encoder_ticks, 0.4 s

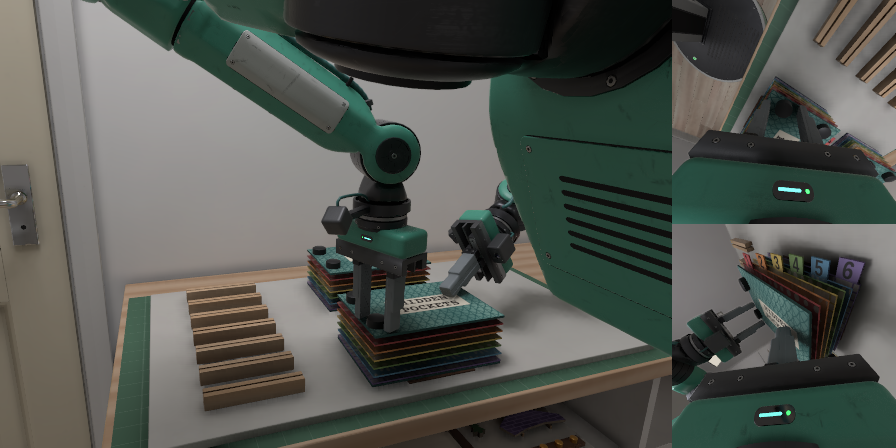R joints 40 39 -60 103 -70 66 29, 450 -35 939, -35 80 -48, -1 -52 -85, 0. L joints 103 27 -129 128 79 -57 -147, 397 108 941, 0 0 -100, 92 39 0, 40. Torso joints 722. Base. Camera -116 355 1211, 91 -33 -26, -34 -94 2
2504,2491,1360,3216,1249,2795,2381,0,3225,2354,583,3501,2944,1401,376,40,722,0,0,2048

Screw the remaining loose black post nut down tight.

2511,2495,1361,3226,1249,2797,2395,0,3239,2356,591,3512,2955,1391,377,60,722,0,0,2048
